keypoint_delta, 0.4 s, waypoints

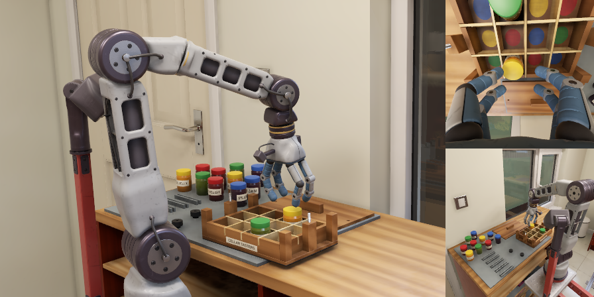R 135 492 1641, 8 99 8, -67 0 74, 52, tips 18 -34 147, 18 34 146, -18 33 147, -18 -34 147. Base. Camera 601, -1 22 98, 100 5 0

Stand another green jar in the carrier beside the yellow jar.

R460487661493500482514500508t500500500i500500500m500500500r500500500 B500500500
